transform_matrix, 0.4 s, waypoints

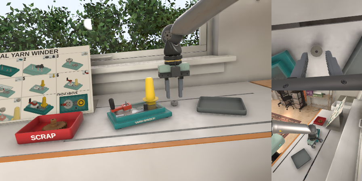R 548 244 46, 0 0 -100, -1 -100 0, 36. Camera -106 393 242, 97 0 -24, -2 -100 -9
matrix: 1.000 -0.011 -0.003 0.548 -0.011 -1.000 -0.001 0.244 -0.003 0.001 -1.000 0.046; gripper: 0.036

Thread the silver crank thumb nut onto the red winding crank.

matrix: 1.000 -0.003 -0.002 0.549 -0.003 -1.000 -0.002 0.245 -0.002 0.002 -1.000 0.015
